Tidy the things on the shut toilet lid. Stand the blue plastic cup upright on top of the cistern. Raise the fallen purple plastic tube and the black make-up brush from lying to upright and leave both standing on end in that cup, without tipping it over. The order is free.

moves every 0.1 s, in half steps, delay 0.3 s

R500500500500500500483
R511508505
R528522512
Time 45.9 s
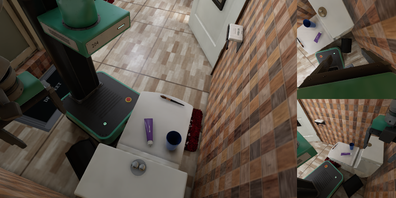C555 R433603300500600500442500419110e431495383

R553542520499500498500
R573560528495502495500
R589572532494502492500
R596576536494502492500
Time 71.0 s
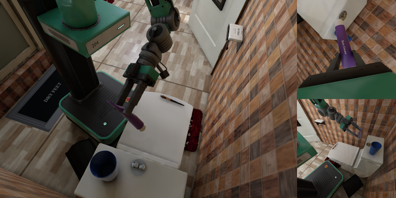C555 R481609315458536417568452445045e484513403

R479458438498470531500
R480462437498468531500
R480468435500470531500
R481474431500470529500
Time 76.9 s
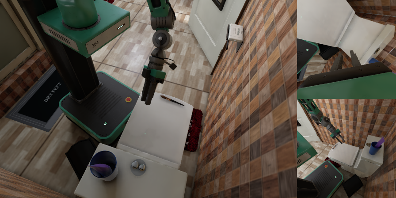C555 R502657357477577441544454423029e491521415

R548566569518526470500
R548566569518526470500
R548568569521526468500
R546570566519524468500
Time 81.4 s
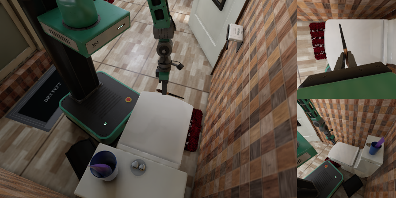C555 R527686393507597475485477404014e497534418

R458406433482474530500
R458410433482474530500
R459408431481472532500
R457412430481472532500
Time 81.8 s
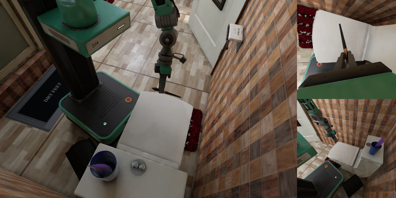C555 R520668381494594465508466406014e491521417

R459412429482474530500
R458412426482474530500
R456414424482474530500
R455416422482472530500
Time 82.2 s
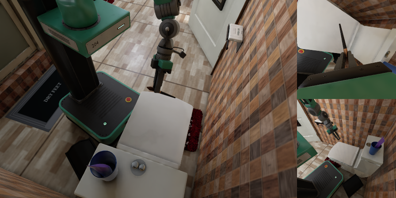C555 R512651368484587453532459414014e486512417

R457418422482472530500
R455418422482472530500
R457422422482474530500
R457422420480474528500
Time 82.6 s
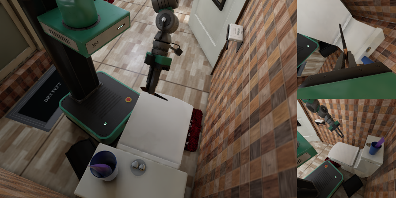C555 R503635353478577440555459427014e481506416

R456424416480474528500
R454426415482472528500
R455430413482472530500
R455434413482472530500
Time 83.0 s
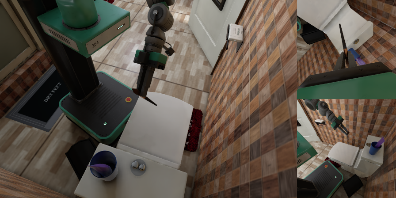C555 R495620338476565428574464443014e475502414

R456436411482472530500
R454440409482472528500
R455444407482472528500
R455450405482472528500
